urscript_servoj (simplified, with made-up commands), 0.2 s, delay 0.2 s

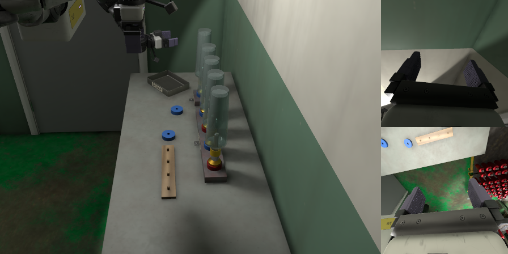R joints 5 106 9 114 111 -96 26, 363 -477 539, 0 0 -100, 0 -100 0, 94. L joints 18 58 -67 115 -54 -81 111, 452 361 211, 93 37 0, -37 93 0, 94. Torso joints 416. Base. Camera 471 -1396 915, 4 81 -59, 100 -4 2
right: servoj([0.0940, 1.8583, 0.1567, 1.9943, 1.9361, -1.6757, 0.4505])
right: rq_move(0)
left: servoj([0.3134, 1.0173, -1.1671, 2.0081, -0.9338, -1.4096, 1.9386])
left: rq_move(0)
set_torso([0.416])
set_base([0.000, 0.000, 0.0000])

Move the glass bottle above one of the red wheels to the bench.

right: servoj([0.0929, 1.8592, 0.1576, 1.9921, 1.9366, -1.6756, 0.4488])
left: servoj([0.3132, 1.0168, -1.1666, 2.0085, -0.9340, -1.4110, 1.9382])
set_base([0.002, -0.098, -0.0405])
